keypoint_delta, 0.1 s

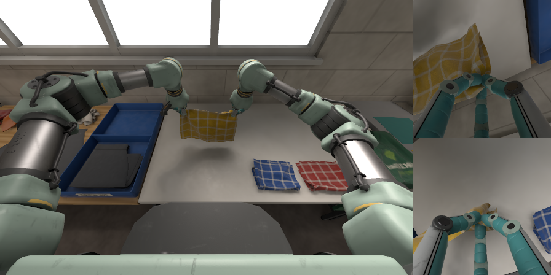R 143 420 529, 0 93 37, 50 32 -80, 1, tips 0 -11 145, 1 4 146, -11 3 145. L -119 416 530, 0 93 37, -100 0 1, 1, tips 0 6 148, 8 -4 147, -9 -7 147. Base. Head 0 49. Camera 1502, 0 75 66, 100 0 0

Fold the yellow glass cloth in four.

R500500499490492517510506485t500521487i474482476m527488480 L500500500470500500531500499t500474482i469517473m530519474 B500500500
